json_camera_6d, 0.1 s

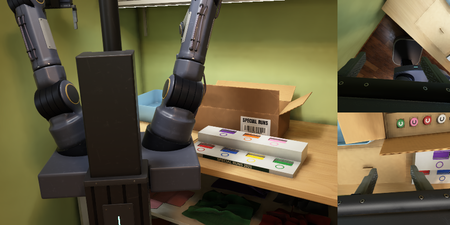R 95 -137 1484, 4 94 32, 85 13 -51, 66. L -445 -353 1395, 4 95 30, 100 -5 3, 110. Base. Camera 565, -4 -95 -30
{"right": {"position": [0.095, -0.137, 1.484], "rotation": [0.524, -0.299, 0.797, 0.850, 0.135, -0.509], "gripper": 0.066}, "left": {"position": [-0.445, -0.353, 1.395], "rotation": [-0.042, -0.295, 0.955, 0.998, -0.054, 0.027], "gripper": 0.110}, "base": [0.000, 0.000, 0.000]}

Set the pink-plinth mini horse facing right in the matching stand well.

{"right": {"position": [0.150, -0.148, 1.481], "rotation": [0.524, -0.306, 0.795, 0.850, 0.135, -0.509], "gripper": 0.066}, "left": {"position": [-0.444, -0.353, 1.395], "rotation": [-0.042, -0.296, 0.954, 0.998, -0.054, 0.027], "gripper": 0.110}, "base": [0.000, 0.000, 0.000]}
